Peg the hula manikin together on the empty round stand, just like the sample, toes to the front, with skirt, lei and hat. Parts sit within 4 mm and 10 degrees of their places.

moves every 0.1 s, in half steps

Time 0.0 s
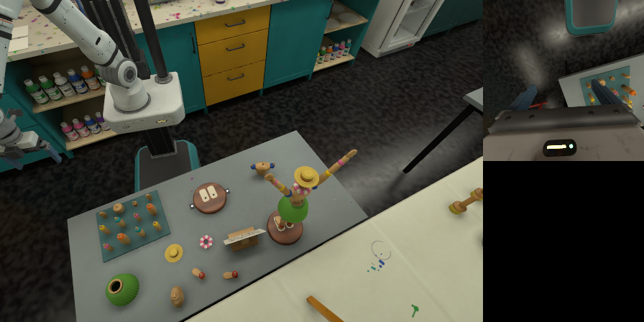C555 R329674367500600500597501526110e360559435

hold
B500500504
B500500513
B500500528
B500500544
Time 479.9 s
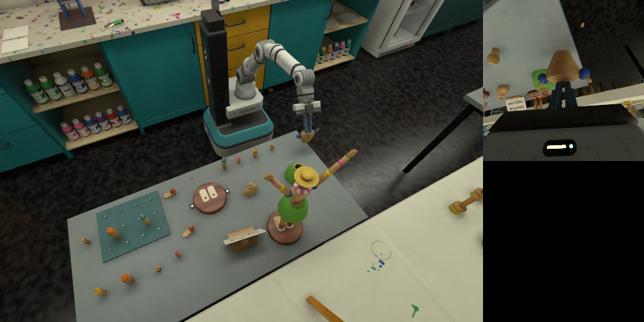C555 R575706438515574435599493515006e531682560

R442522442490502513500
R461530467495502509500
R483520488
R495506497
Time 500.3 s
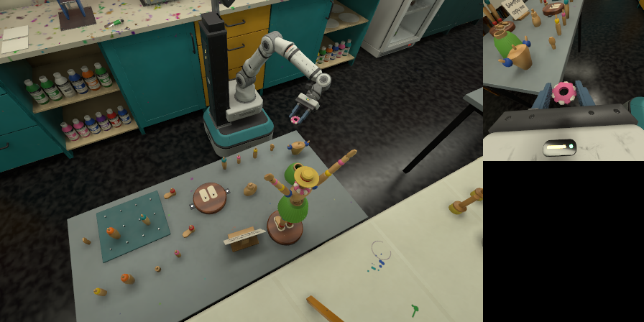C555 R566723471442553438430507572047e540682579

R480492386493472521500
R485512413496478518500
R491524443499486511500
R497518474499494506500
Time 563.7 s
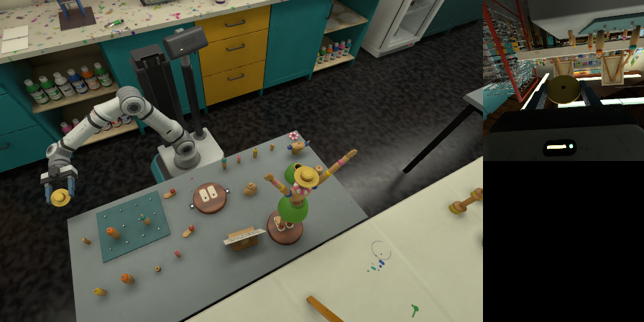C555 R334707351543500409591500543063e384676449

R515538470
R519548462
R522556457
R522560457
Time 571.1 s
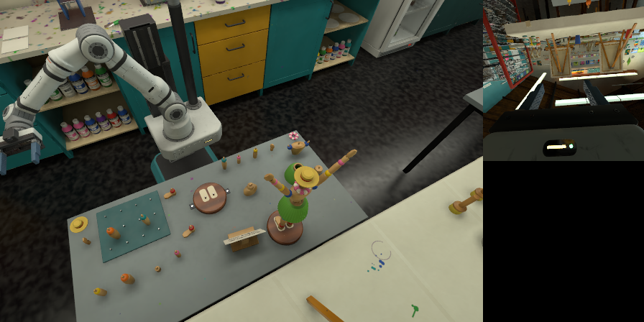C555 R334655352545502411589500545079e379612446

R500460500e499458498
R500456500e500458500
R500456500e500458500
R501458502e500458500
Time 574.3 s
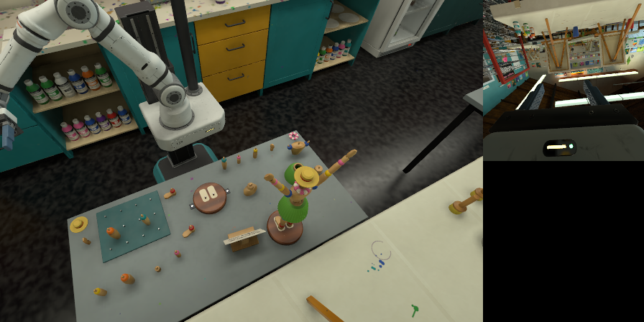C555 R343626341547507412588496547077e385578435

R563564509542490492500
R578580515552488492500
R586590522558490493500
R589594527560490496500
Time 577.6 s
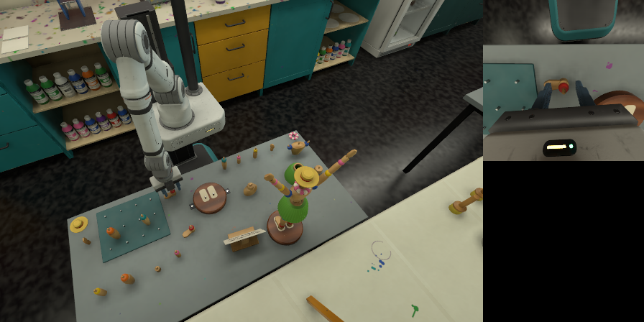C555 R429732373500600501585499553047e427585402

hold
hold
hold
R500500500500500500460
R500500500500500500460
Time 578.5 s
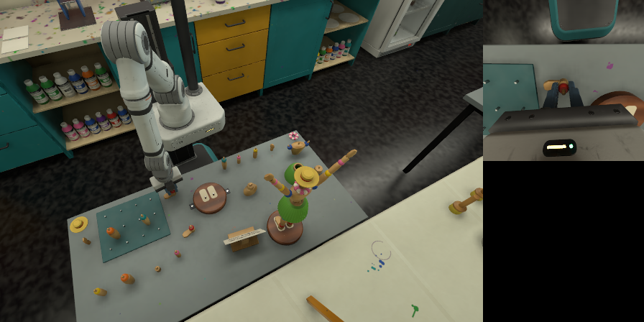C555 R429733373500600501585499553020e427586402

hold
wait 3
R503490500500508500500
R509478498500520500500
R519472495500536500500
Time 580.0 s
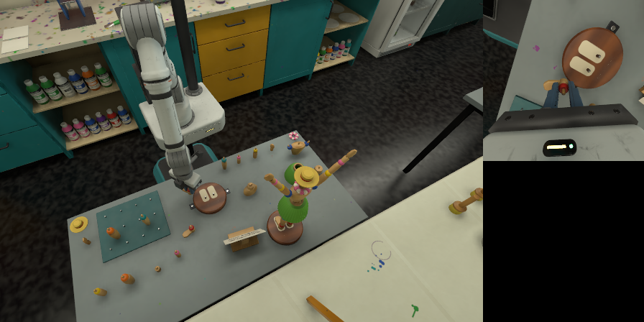C555 R451720368500600500584500446019e438581412

R557494488500578500500
R556500487500568500500
R550504489500552500500
R531504494500528500500
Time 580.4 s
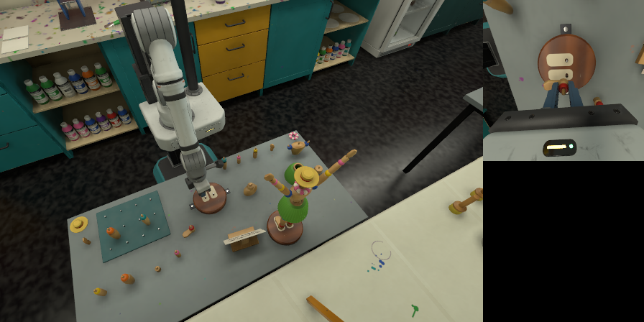C555 R462720366500600500551500414019e445582411

R510502497499510498500
hold
hold
R500510500
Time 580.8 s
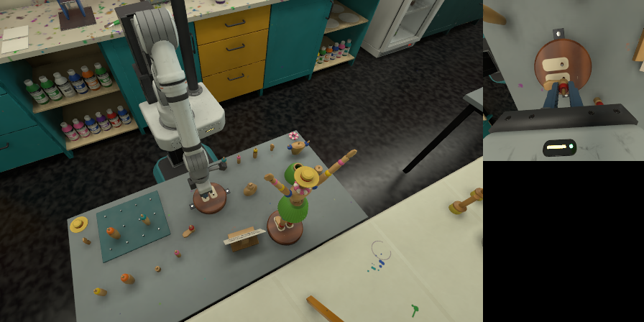C555 R464720365500600500543500410019e445583410

R500520500
R500520500
R500516500
R500514500
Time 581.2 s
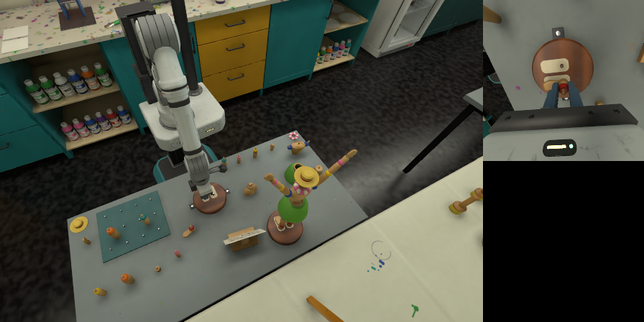C555 R465724365500600500544499410019e447585407

R498514501
R498512501
R498510501
hold
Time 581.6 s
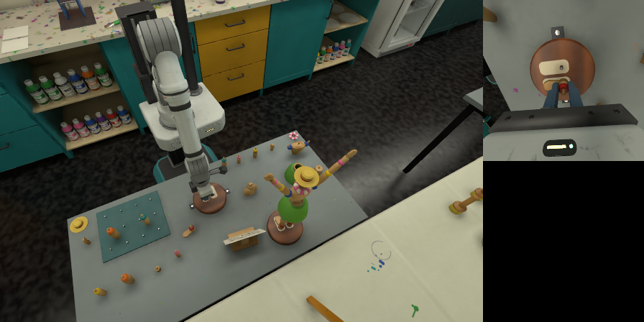C555 R465727365500600499544499410019e447586406

R498504501
hold
hold
R500500500500500500500
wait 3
R500500500500500500528
hold
hold
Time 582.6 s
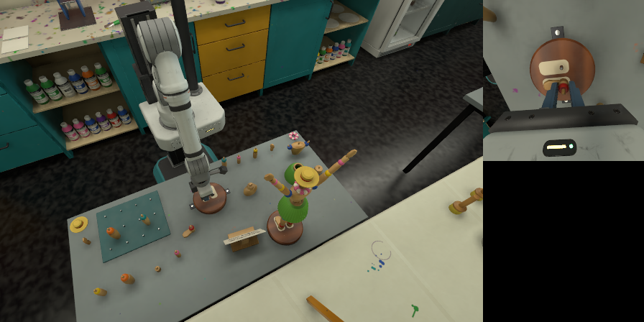C555 R465727365500600499544499410027e447586406

hold
hold
hold
hold
hold
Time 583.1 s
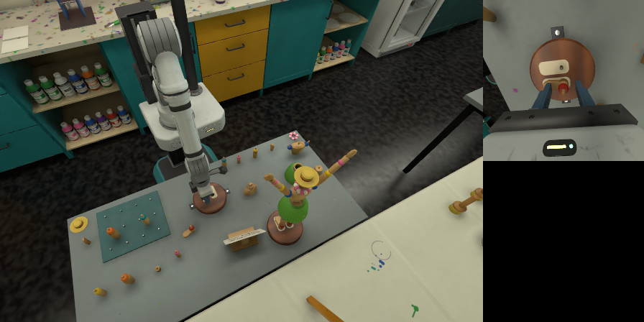C555 R465727365500600499544499410047e447586406

R500480500
R500462500500498500500
R499458498500492500500
R498466497500484500500
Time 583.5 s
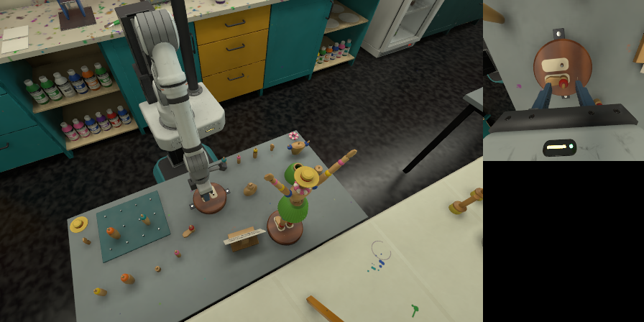C555 R465721365500600499546499411047e445583410

R497478490500474500500
R495488484500462500500
R491496472502446499500
R488498459502430499500
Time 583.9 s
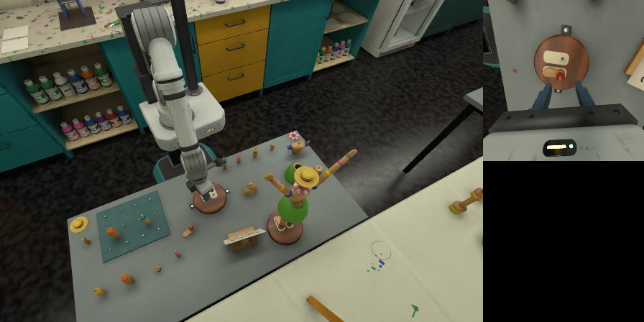C555 R463717361501600500569499428047e444582410

R483502452500424500500
R483502452500422500500
R485502451500422500500
R483502450498422501500
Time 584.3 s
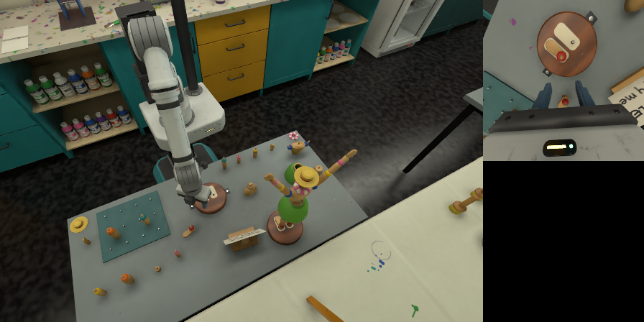C555 R460718351501600501598499478047e442585405

R482502451498422501500
R483500452500420500500
R485500451500420500500
R486502453500424500500
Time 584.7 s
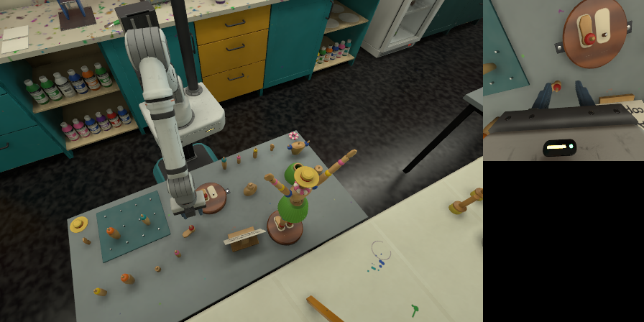C555 R456718341500600501596500529047e440589399

R488506459499436498500
R491508466499450498500
R495506481498472501500
R499502496498490501500
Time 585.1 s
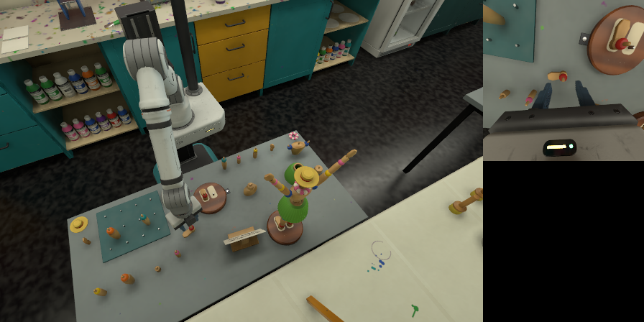C555 R454719333500600500573500568047e440593394

hold
hold
R500520500
R500540500502502499500
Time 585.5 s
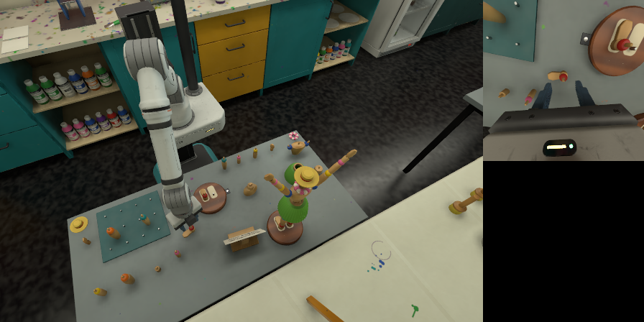C555 R454721333500600500573500569047e440593394

R500548500
R499542498
R498536501
R498530501
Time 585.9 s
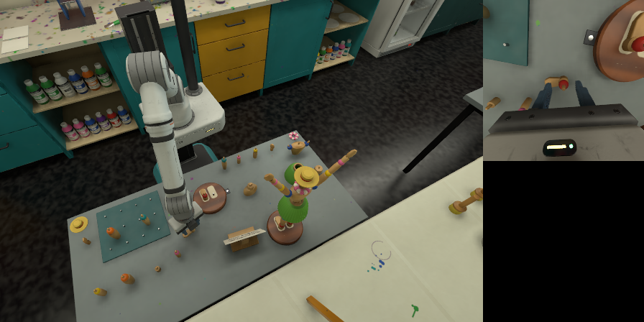C555 R454730333501600501573499568047e441598388

R500518500
R500506500
hold
hold
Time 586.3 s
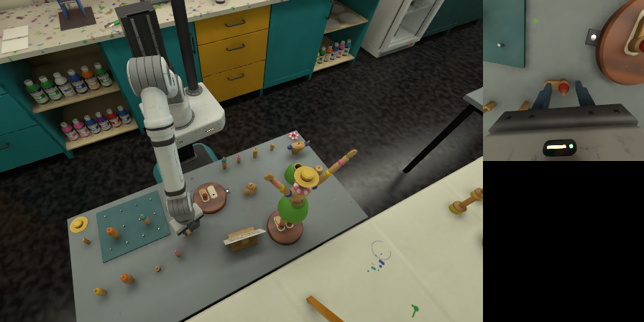C555 R454733333501600501573499568047e441600387

R500498500500500500460
R500498500500500500460
R500500500500500500460
R500500500500500500460
R500500500500500500467
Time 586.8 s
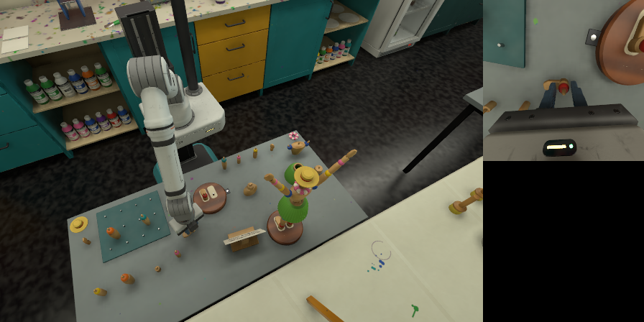C555 R454733333501600501573499568025e441600387

hold
hold
hold
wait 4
R501484504500510500500
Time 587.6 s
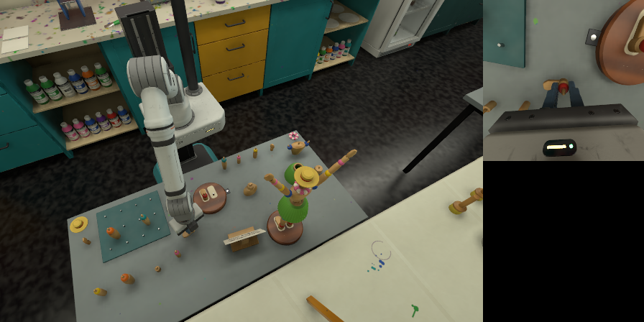C555 R454733333501600501573499568021e441600387

R503468508500522500500
R509456521500540500500
R514452537500558500500
R521446550500570500500
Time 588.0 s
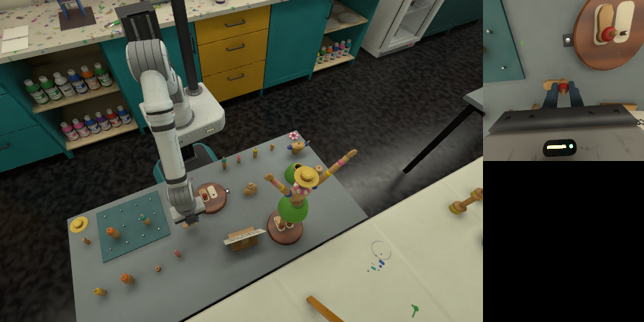C555 R456723339501600500593499538021e441593394

R526444559501576502500
R528448562501580502500
R528454562501580502500
R528462562500580500500
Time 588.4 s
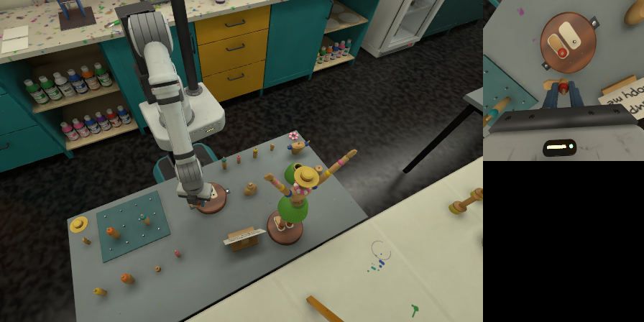C555 R463712352500600500598500479021e442584408

R531470559500580500500
R529482553502574499500
R527496547503568500500
R523512543503564500500
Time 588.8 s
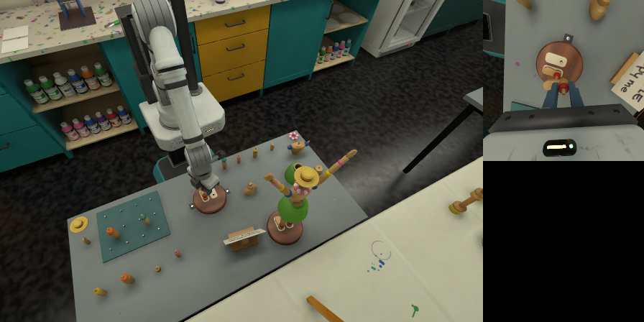C555 R469709363500600500573500432021e444579417

R521530537500560500500
R518550529500550500500
R513558523500538500500
R507538512500520500500
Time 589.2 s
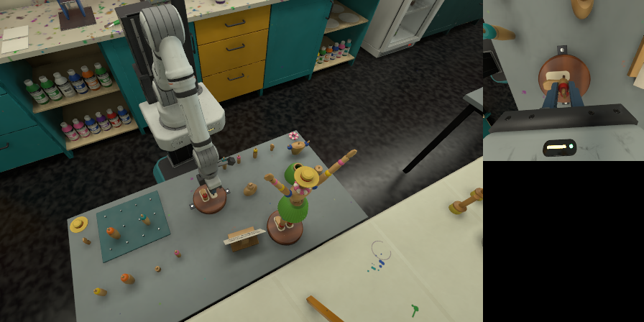C555 R472720369500600500546500411021e449582413

R502512503
hold
hold
hold
R500510500499502498500
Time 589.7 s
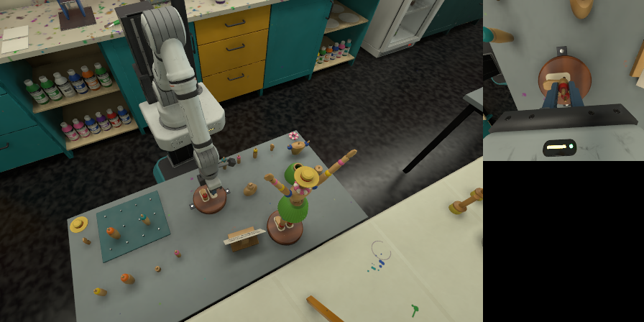C555 R472720369500600500546500411021e449583412

R500520497
R500522497
R500516500
R501514502498500501500
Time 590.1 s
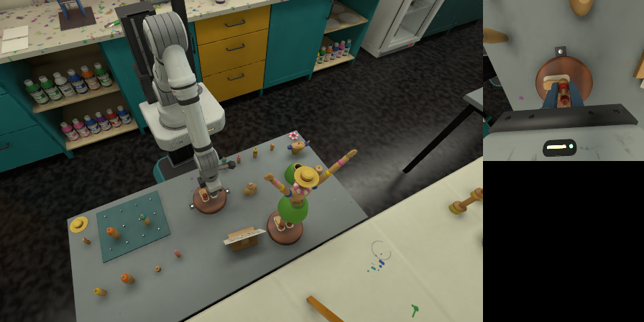C555 R473724369501600500545500411021e451585409

R500514500
R500514500
R500510500
R500504500
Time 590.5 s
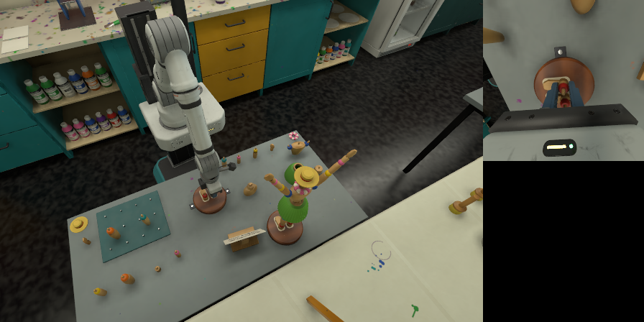C555 R473727369500600499545499411021e452586407

hold
hold
R498502501500500500523
hold
hold
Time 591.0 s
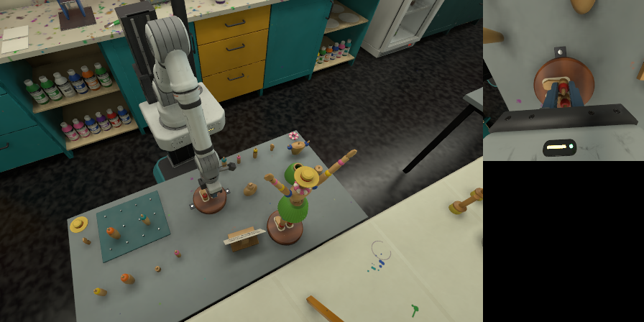C555 R472728369500600499545499411025e452586407

hold
hold
hold
hold
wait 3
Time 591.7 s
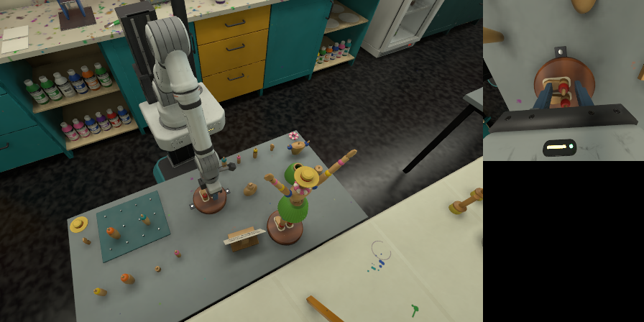C555 R472728369500600499545499411044e452587407

R500480500
R500460500
R493452498
R483456491
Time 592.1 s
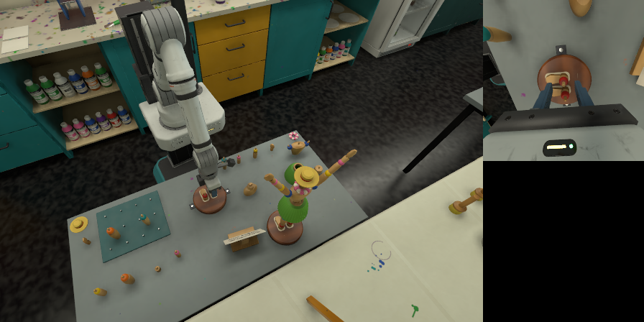C555 R471720369500600499545499411044e449583412

R455466474
R426476461
R407484453502498499500
R402486450
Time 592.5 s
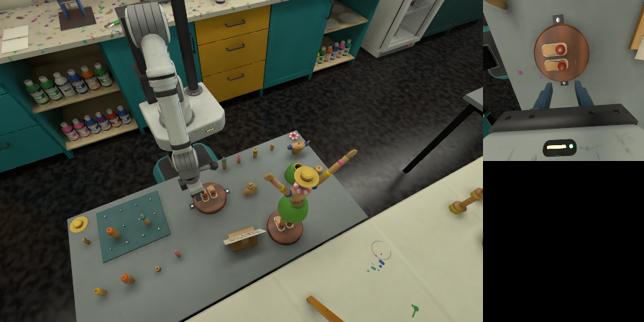C555 R455715360501600500546500411044e440580412

R398484448
R398484448
R398482448
R398482448
